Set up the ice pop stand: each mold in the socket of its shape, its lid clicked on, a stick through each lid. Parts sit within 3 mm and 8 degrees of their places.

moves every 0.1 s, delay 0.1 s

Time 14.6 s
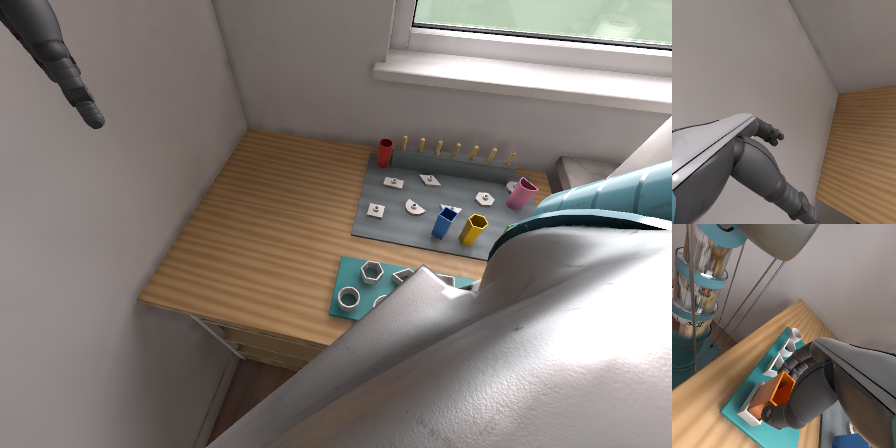C554 R569642300500600502402500520047t515514624i521576626m504576625e592578229 L434540323500600500564500423096t515512623i521394624m504394625e405518252 E460554

Rt500495500i500507500m500506500
Rt500497500i500506500
Rt500499500i500504500
hold
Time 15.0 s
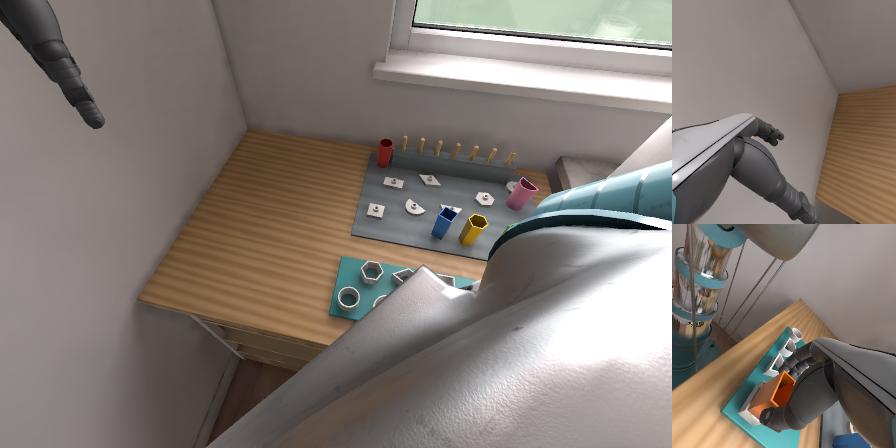C554 R569642300500600502402500520054t515511624i521580626m504580625e592578229 L434540323500600500564500423096t515512623i521394624m504394625e405518252 E460554

R500497500500499500500t500499500i500502500m500502500
R500484501500496500500t500499500
R501470503500492499500t500503500i500497500m500497500
R504463511500487499500t500506500m500498500
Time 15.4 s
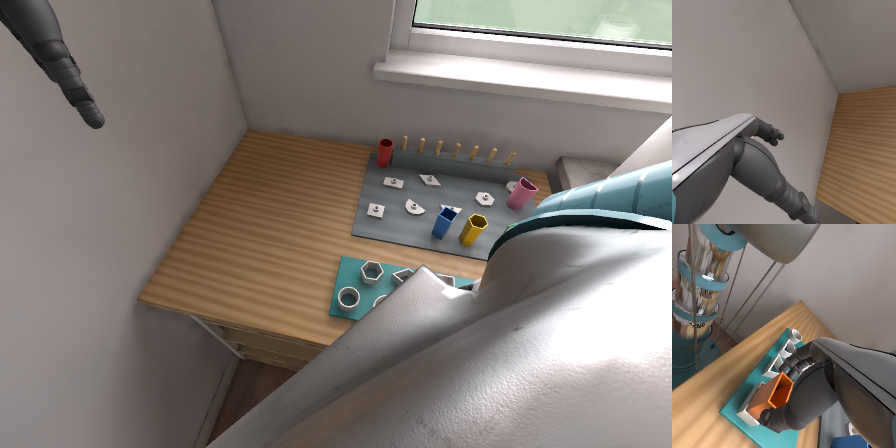C554 R569639300500600502402499518059t515510624i521584626m504583625e593577229 L434540323500600500564500423096t515512623i521394624m504394625e405518252 E460554

R507465521500482500500t500502500i500498500e524499534
R510480532500477500500t500503500i500498500m500498500e517517551
R512496540500474500500t500501500i500499500m500499500e517517563
R513504543499472500500t500501500e519506569
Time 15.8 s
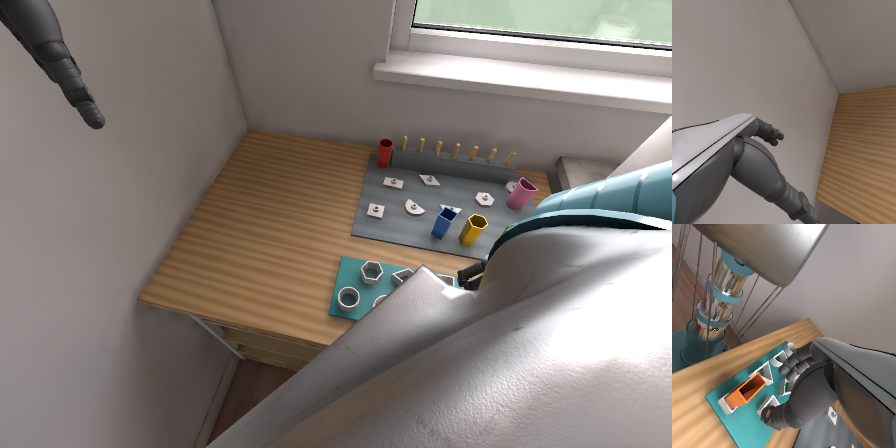C554 R572626308500600502400500492052t515513624i521580626m504581625e602577243 L434540323500600500564500423096t515512623i521394624m504394625e405518252 E460554

R514505543499471499500
R514505543500471499500
R514505543500472499500
R513505543500472499500e504476565
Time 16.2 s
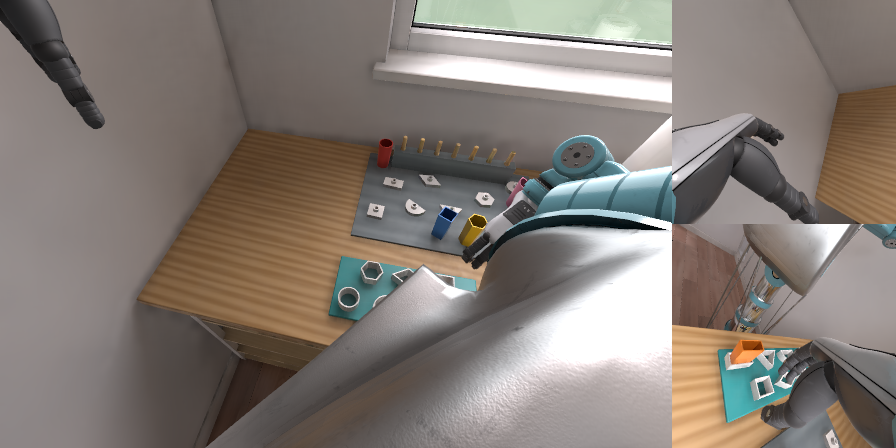C554 R578628326499600501413500452050t515514624i521580626m504580625e609577272 L434540323500600500564500423096t515512623i521394624m504394625e405518252 E460554

R513505542500472499500t500499500e500470565
R513506542500472499500e492470564
R512507540500473500500e484476558
R511510533501478500500
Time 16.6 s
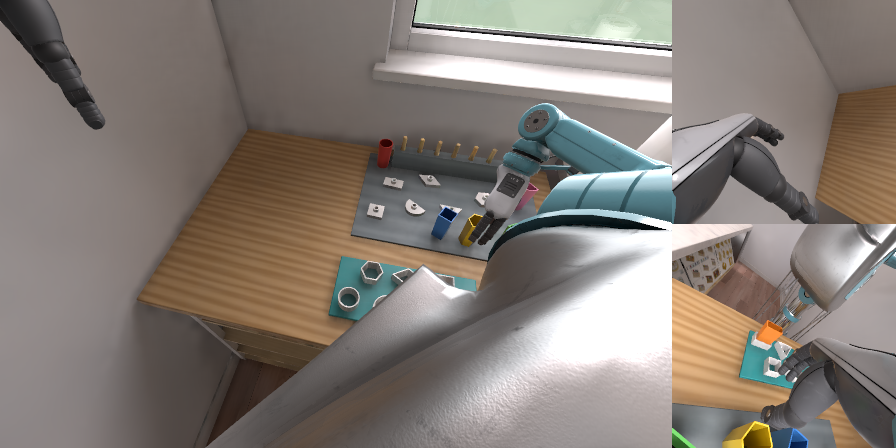C554 R584631344499600500440499420051t515514624i521580626m504580625e609566300 L434540323500600500564500423096t515512623i521394624m504394625e405518252 E460554

R509513523501485499500
R505510511501492499500
hold
hold
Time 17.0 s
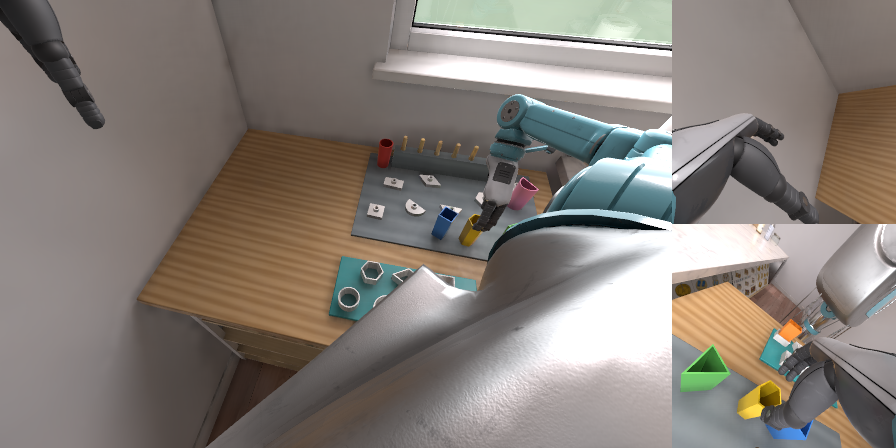C554 R587635354500600500461500408051t515514624i521580626m504580625e602563314 L434540323500600500564500423096t515512623i521394624m504394625e405518252 E460554

hold
R500508500
R501516500t500503500i500497500m500497500
R501519500t500508500i500491500m500491500
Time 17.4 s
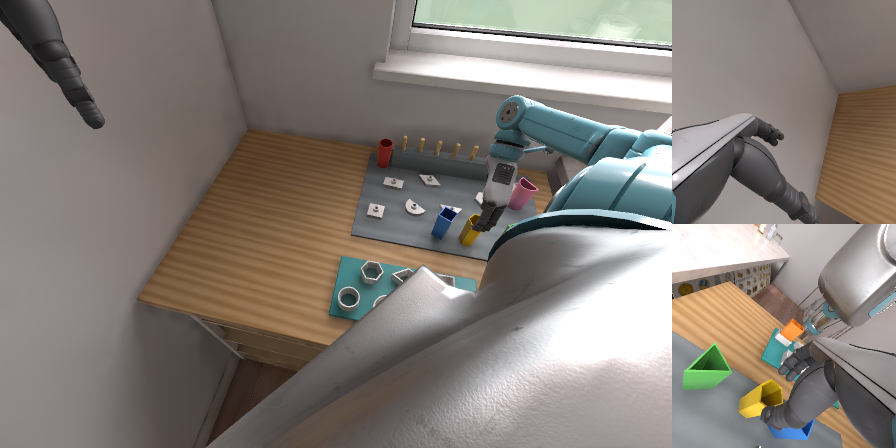C554 R588636354500600500461500408051t515514624i521580626m504580625e602564315 L434540323500600500564500423096t515512623i521394624m504394625e405518252 E460554

R500516500t500511500i500495500m500490500
R500509500t500505500i500494500m500495500
Rt500499500i500498500
R500501500t500505499i500494499m500498499
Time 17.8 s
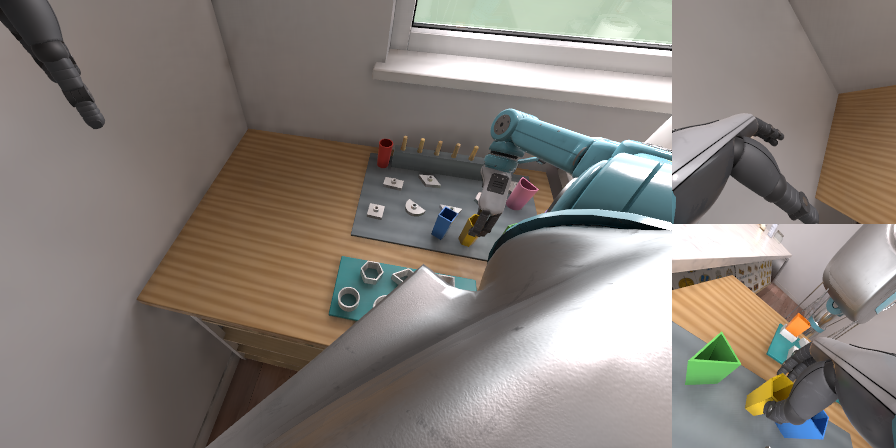C554 R588642354500600500461500408037t515520625i521573626m504572626e599567315 L434540323500600500564500423096t515512623i521394624m504394625e405518252 E460554

R500501500t501513497i499491498m500495498
Rt501519496i499488497m501494498
hold
R500491500t501518496i500487497m500493498
R499476499
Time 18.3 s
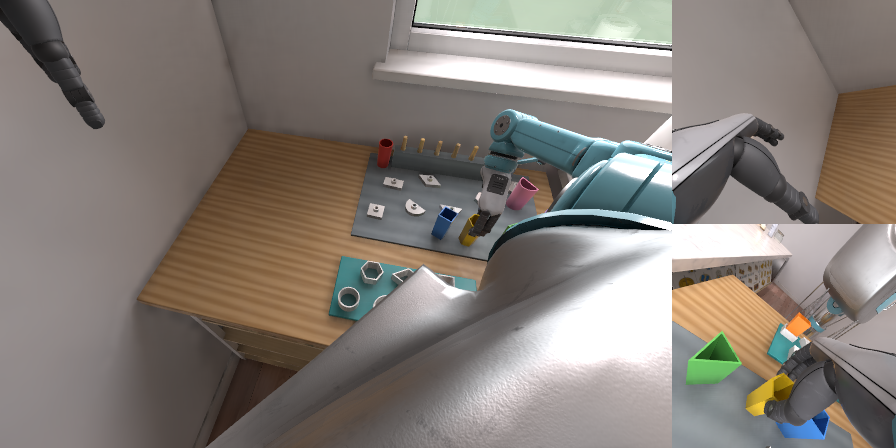C554 R588643354500600500461500408035t515521624i521571625m504571625e599568315 L434540323500600500564500423096t515512623i521394624m504394625e405518252 E460554

R496462498500499500500
R492453496t502518496i499488497e516469498
R483454493499498500500e513473496
R471461489499497500500e507492494
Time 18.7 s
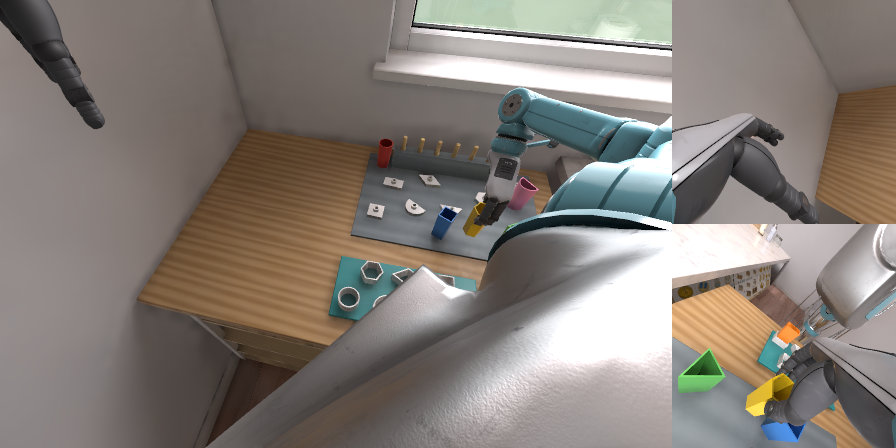C554 R586628354500600501462501408034t515521624i521571625m504571625e605558313 L434540323500600500564500423096t515512623i521394624m504394625e405518252 E460554

R461474485499496500500e503502494
R455490482500496501500e499502501
R452501481500496501500
R450505481499496501500
